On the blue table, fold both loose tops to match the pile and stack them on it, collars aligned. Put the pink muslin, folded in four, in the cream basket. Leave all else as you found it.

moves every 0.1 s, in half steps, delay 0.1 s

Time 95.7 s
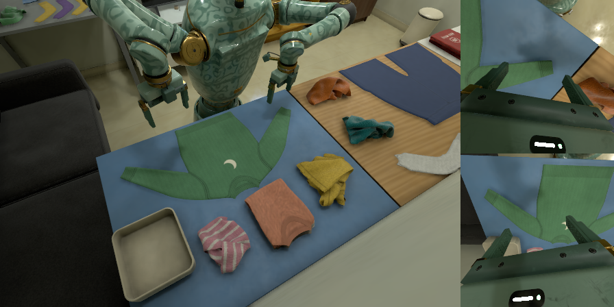C556 R454629371500600501574500567110e408567427 L553661432500600500573500568110e606602480

hold
R499496502 L499496502
R498486503e500486504 L499486502e492468507
R498474503e498472503 L499474502e486444513
R496464503498500499500e496460503 L498462503498500499500e482434515
R498456503e497454501 L498456503e481434517
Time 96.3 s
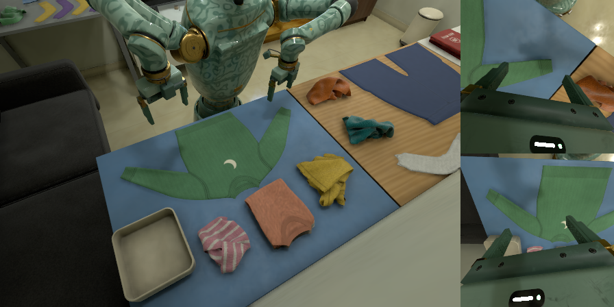C556 R453624372500600500574500567110e408562428 L552656432500600499573500568110e604593482

R499446502e498448503 L500446500e479428518
R499446502e497452501 L500446500e480434516
R500448500e495456497 L500448500e482438515
R500456500e497456498 L499456502e484448512
R500458500e498456499 L499456502e484450512
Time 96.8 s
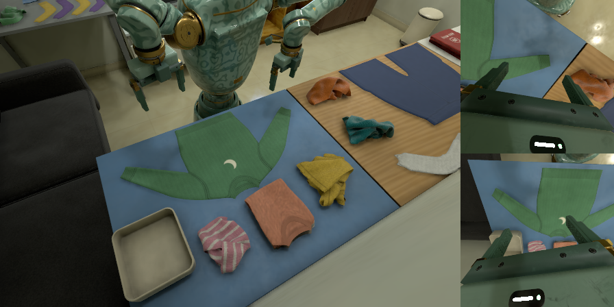C556 R453611372500600500574500567110e407549428 L552642432500600499573500568110e599576486

R500458500e498454499 L500460500e485452510
R499458502e498456499 L500460500e486454508
R499456502e497456501 L500456500e488454509
R502456501e498456499 L499454502e487452511
R502458501e497458496 L499458502e488456509
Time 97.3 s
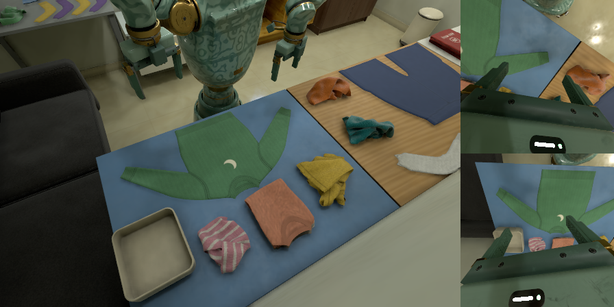C556 R453600372500600500574500567110e407537428 L552631433500600499573500568110e595563489

R500460500e497458498 L500460500e489456508
R500460500e497458498 L500460500e489456508
R500458500e497458496 L500458500e489456508
R500456500e497458496 L502458501e489456508
R500456500e499458497 L502458501e489454508
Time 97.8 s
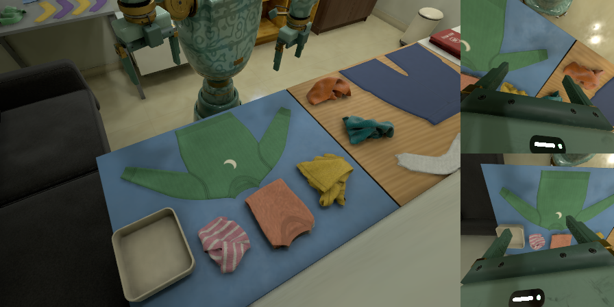C556 R453589372500600500574500567110e407525427 L552620432500600499573500568110e592551491

R500458500e499458497 L500458500e488456505
R502462501e498460495 L500462500e489458503
R502468501500500500500e497462494 L500468500e491462504
R500478500e497472494 L500478500e493472501
R500488500e498486495 Le496486500
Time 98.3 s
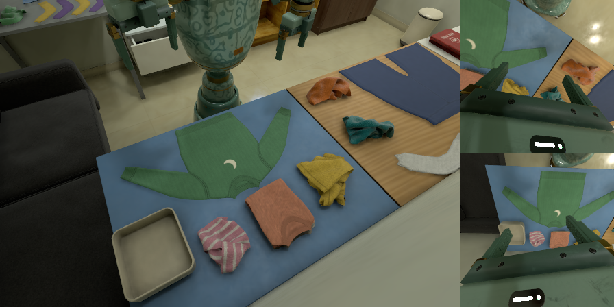C556 R454580372500600500574500567110e406515426 L552611432500600499573500568110e590541492

R501496498
hold
R500498500500500500500
R499496502
hold
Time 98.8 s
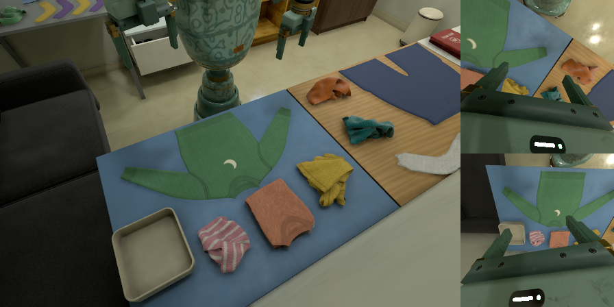C556 R454580371500600501574500567110e406515425 L553611432500600499573500568110e590540492

B502496497
L500498500 B506486489
B511473479
B515460470
L493500492503500499500 B518451464
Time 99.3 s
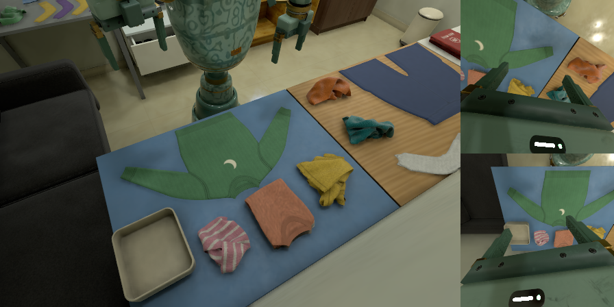C556 R442579364499600500578500563110e397515420 L544611419500600499577501564110e584540476

B520445459
B522441456
B522441456
B520446459
B517452464
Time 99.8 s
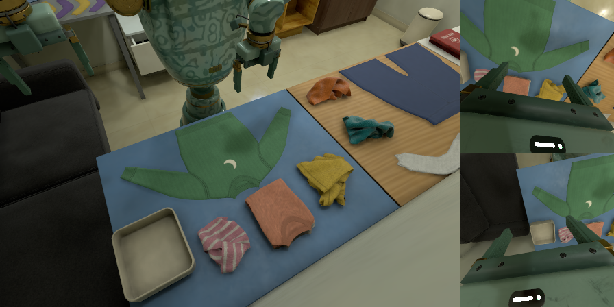C556 R403580343500600501586500550110e368515407 L512611382500600500586500551110e561540433

B514463471
B510474480
B505487490
hold
hold
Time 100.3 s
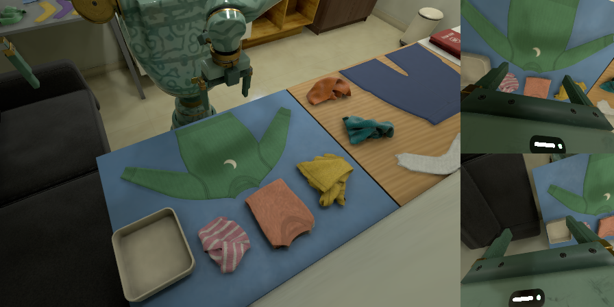C556 R386580338500600501589499545110e355515403 L498611369500600500589500545110e550540417

hold
hold
hold
hold
hold
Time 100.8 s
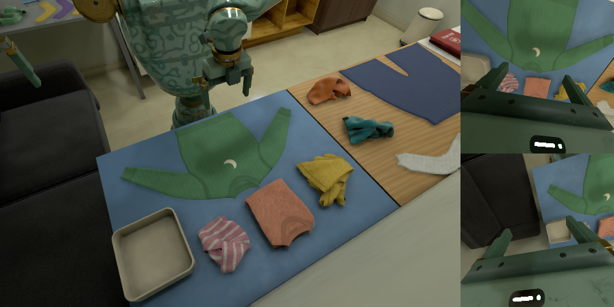C556 R387579338500600501589500545110e356515403 L498611370500600500589500546110e550540417

hold
hold
L503502499500504500500
L505506498500508500495
L512512500500514500500
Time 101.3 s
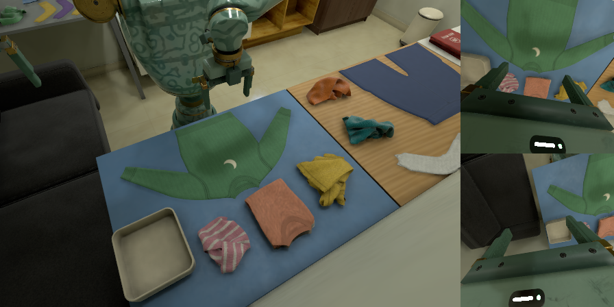C556 R387579338500600501589500545110e356515403 L499612370500600500590500543105e551541417

L514516499500520500495
L518520496500526500500
L521524496500530500495
L525526496500532500500
L525526496500532500495
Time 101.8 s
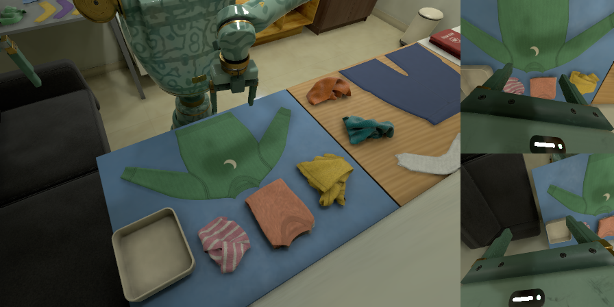C556 R387579338500600501589500545110e356515403 L504618369500600500598500520095e555548417

L524526497500530500500
L523524496500530500495
L523526495500532500500
L523526495500532500495
L523526495500530500500
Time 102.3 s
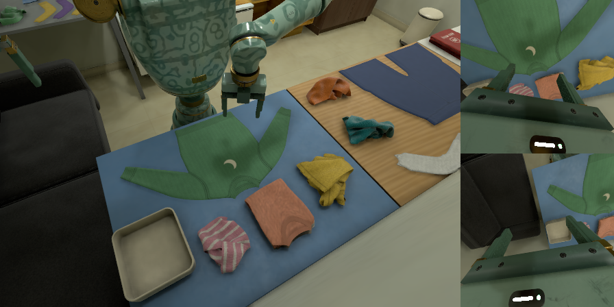C556 R387579338500600501589500545110e356515403 L511625367500600500600500491080e560557418

L523524496499530502495
L523526496499530502500
L523526496498532499496
L523526495498532499500
L523524495500530500495
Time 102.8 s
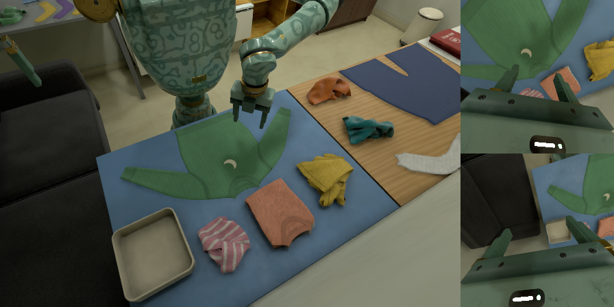C556 R387579338500600501589500545110e356515403 L517632366500600500593500463071e564565420

L523526495500530500500
L523526495500530500495
L523526496500532500500
L523526496498532499495
L523526495498532499500
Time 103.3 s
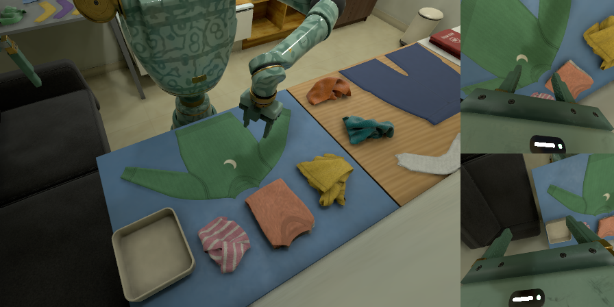C556 R387579338500600501589500545110e356515403 L523639365500600500578500438056e566572421

L523524495500530500495
L525526496500530500500
L523526495500530500495
L523526496500532500500
L523524496498532499495
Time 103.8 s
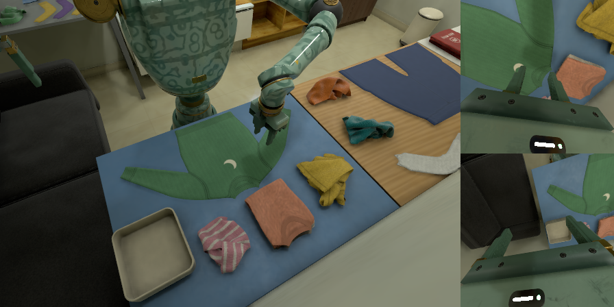C556 R387579338500600501589500545110e356515403 L530646364500600501558501418046e567579423

L523526495497532501500
L523526495499530502496
L523524496500526500500
L518518496498524499500
L511512497498516499500
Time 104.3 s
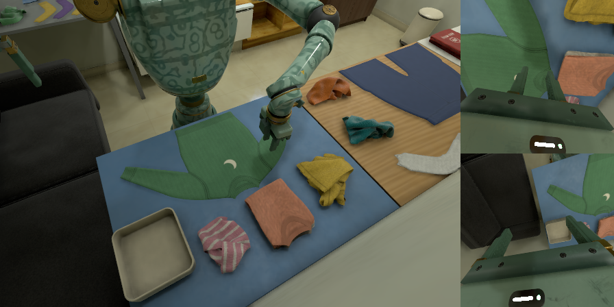C556 R387579338500600501589500545110e356515403 L536653362500600500534500406037e568585425

L507508499500510500500
hold
hold
L500500500
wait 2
R497502501
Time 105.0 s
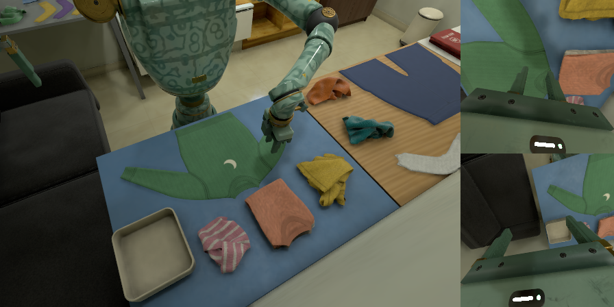C556 R387579338500600501589500545110e356515403 L537654362500600500530500405037e568586425

R491508500
R485518498499498497500
R479528497501496494500
R473540494501494494500e461544492
R472554493501492494500e454558488
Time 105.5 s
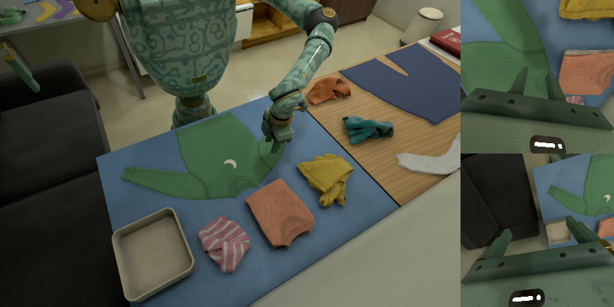C556 R383585338503600501588497547110e350521402 L537654362500600500530500405037e568586425

R474566493502490492500e453568485
R481578494502486492500e455578482
R492592493500482491500e458590477
R508602493501478489500e464600471
R525608491501474489500e472610464
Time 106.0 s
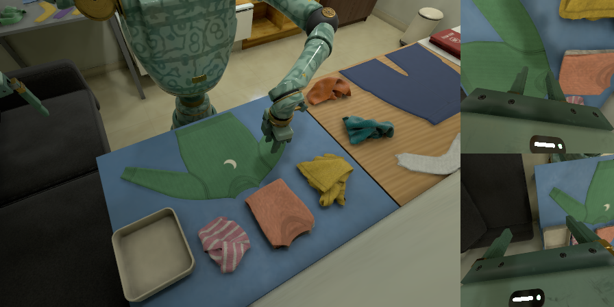C556 R379608336512599504580488559110e338543397 L537654362500600500530500405037e568586425

R545612488501468487500e486616456
R566612488502466485500e500618450
R583606486503466483500e518616443
R602600485503462481500e536616435
R617592487503458481500e554606432
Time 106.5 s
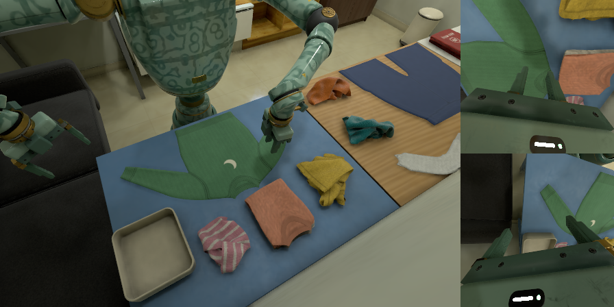C556 R398637332524596513555476580110e341575382 L537654362500600500530500405037e568586425

R632578489500454484500e574588424
R644570495497450489500e587574425
R649554500495448493500e600558427
R648542504491446495500e609542430
R642530508487444499500e615524438
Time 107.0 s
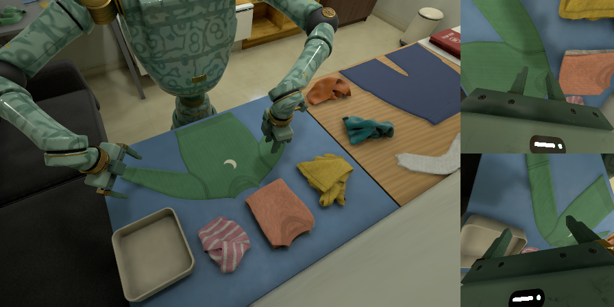C556 R436654331525594523510474596110e365593362 L537654362500600500530500405037e568586425

R634518510483444502500e618510444
R623508509481446505500e615498454
R610502508480450507500e607488463
R596496508479454509500e600480473
R581490506479460509500e589476480
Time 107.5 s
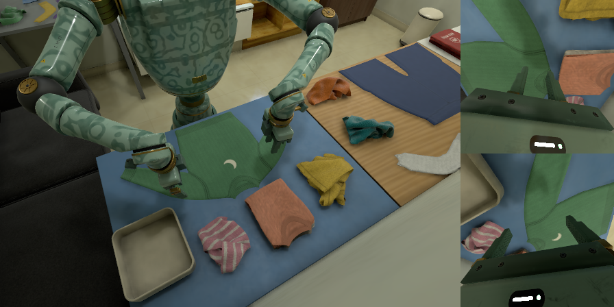C556 R467657334509598516463489592110e395592351 L537654362500600500530500405037e568586425

R569488504480464507500e576474487
R556488501480470507500e564476492
R543488501483476506500e550480496
R530490500488484505500e535486499
R518494501494490503500e522490501
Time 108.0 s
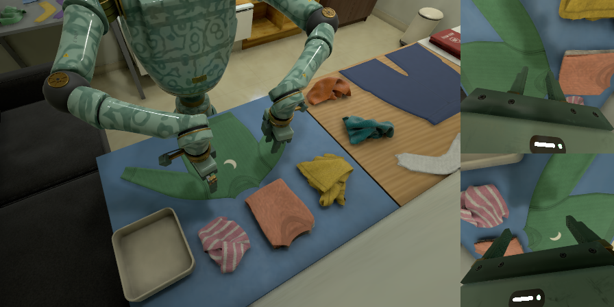C556 R481654334500600501441499581110e411587349 L537654362500600500530500405037e568586425

hold
R502498501
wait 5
R499498502
hold
hold
R499500502500500500495
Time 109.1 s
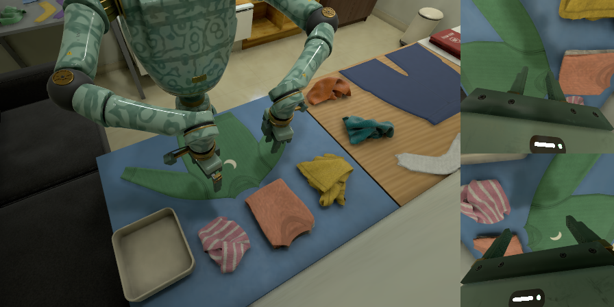C556 R482654334500600500440500580110e412586349 L537654362500600500530500405037e568586425

R499506502500502500500 L500504500500498500500
R499514502500506500482 L502512501500494500500
R500526500500512500500 L503524499500488500500
R498536499498520499482 L505536498498482499500
R498546499498524499500 L506546497498476499500
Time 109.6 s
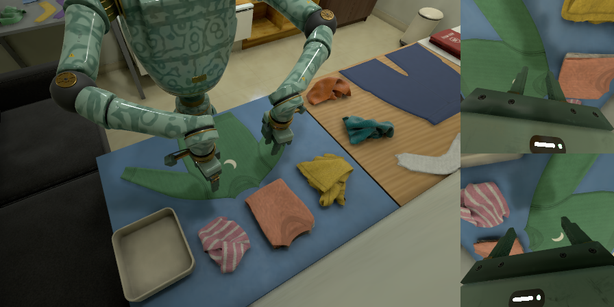C556 R482659334500600500447500585074e413589350 L538659362500600500538500407037e567588425

R498552499500526500482 L505552498500472500500
R500554500500528500500 L505554498500472500500
R500556500500528500482 L504554497500472500500
R500556500498528499500 L501554498498472499500
R499556502498526499500 L500554500498474499500
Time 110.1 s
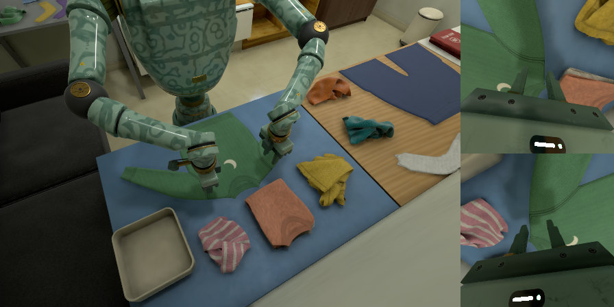C556 R482674334500600500470500595038e416596352 L539674361500600500560500420037e563596425

R499550502500518500500 L500548500500482500500
R499542502500510500500 L502542501500490500500
R500528500 L500530500
R500518500498500499497 L499518502
R500506500500500500497 L500506500
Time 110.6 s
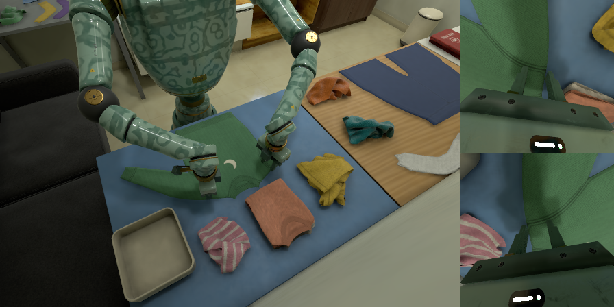C556 R482684334500600500479500598036e418602355 L539684361500600500567500426037e560602425

R499502502500500500500
hold
hold
R498498499
hold
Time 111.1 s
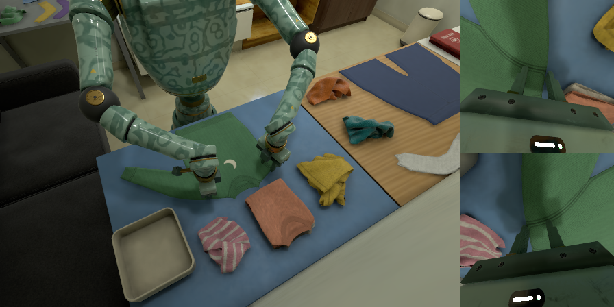C556 R482684334500600500479500598035e418602355 L539684361500600500567500426037e559602424

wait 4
R500502500 L499502502
R500504500 L499504502
R501506503 L499506502
R501506503 L500504500
R499506502 L500504500
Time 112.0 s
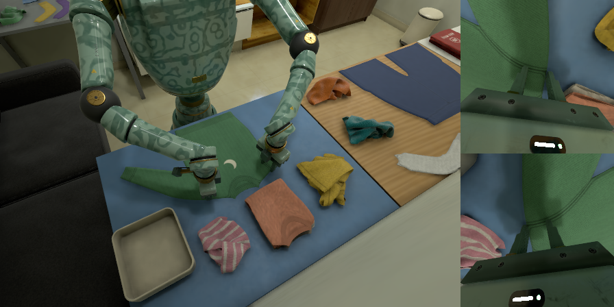C556 R482686334500600500479500598035e418603355 L539685361500600500567500426037e559602424

R500504500 L500504500
R500504500 L497506501
R499504502 L497506501
R499506502 L499506502
R500506500 L499506502500500500497
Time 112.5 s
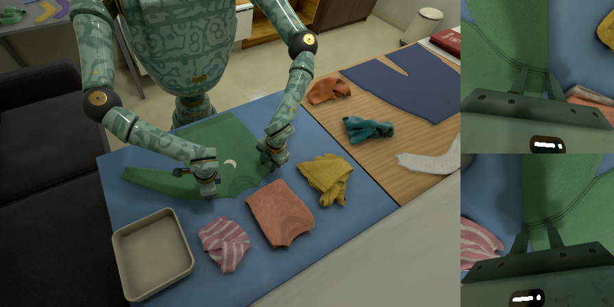C556 R482687334500600500479500598035e419603356 L539686361500600500567500426037e558603424

hold
hold
hold
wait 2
R500506500500500500495 L500506500498500499496
hold
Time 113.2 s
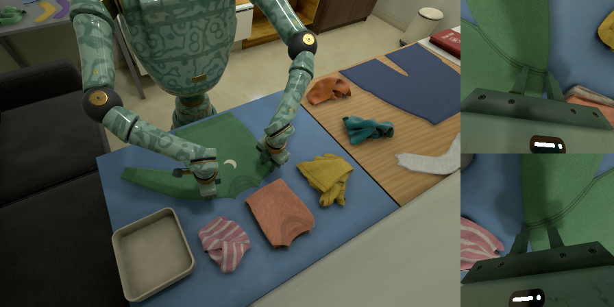C556 R482687334500600500479500598031e419604356 L539686361500600500567500426031e558603424

R500504500
L503504499
R498504499498500499494 L503504499500500500494
hold
L500506500
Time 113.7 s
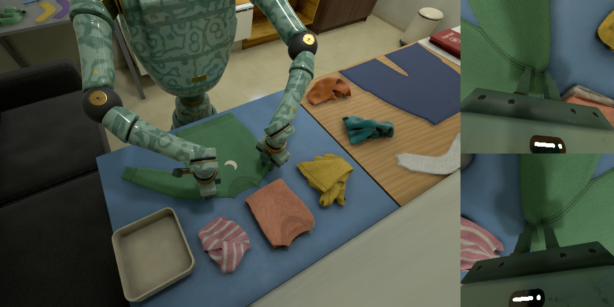C556 R482687334500600500478500598024e419604356 L539686361500600500567500426025e558603424

R498506499
R498506499500500500496 L500504500498500499495
hold
hold
L503506499
R499504497499500502493 L503506499501500498495
